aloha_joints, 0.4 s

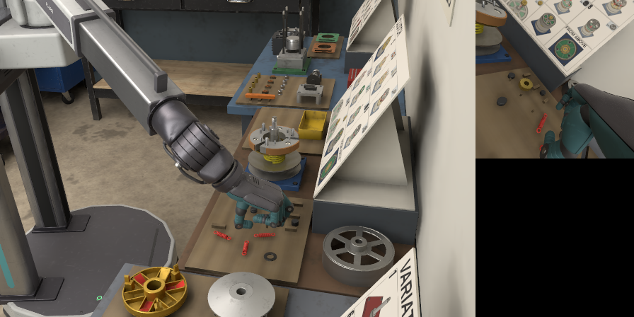R joints 55 75 302 39 -58 -74, 605 -596 40, 4 0 -100, 100 5 4, 25, tips 16 17 107, 16 79 111, 6 36 86, -9 31 78, -18 32 70. Torso joints 702. Base. Camera 573 -1400 660, -2 87 -50, 100 0 -4
[0.954, 1.304, 0.302, 0.686, -1.006, -1.295, 0.27, 0.016, 0.017, 0.107, 0.016, 0.079, 0.111, 0.006, 0.036, 0.086, -0.009, 0.031, 0.078, -0.018, 0.032, 0.070, 0.702, 0.000, 0.000, 0.000]

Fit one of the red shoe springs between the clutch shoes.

[0.954, 1.300, 0.303, 0.688, -1.000, -1.300, 0.31, 0.016, 0.014, 0.107, 0.016, 0.081, 0.107, 0.006, 0.036, 0.087, -0.010, 0.031, 0.078, -0.018, 0.032, 0.071, 0.702, 0.000, 0.000, 0.000]
